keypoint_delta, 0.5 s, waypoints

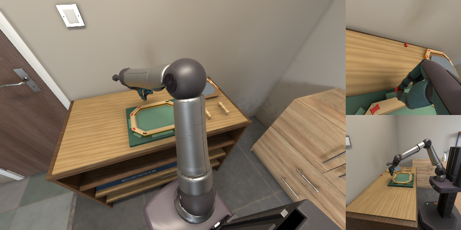R -169 507 618, 0 100 0, 34 0 94, 0, tips 15 37 124, 16 54 126, 6 44 64, -10 41 57, -22 41 52. Base. Camera 603, 0 73 68, 100 0 0

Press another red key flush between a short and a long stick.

R629499519503501495494501506t502517494i502484494m500501499r500501499l500501499 B500500500
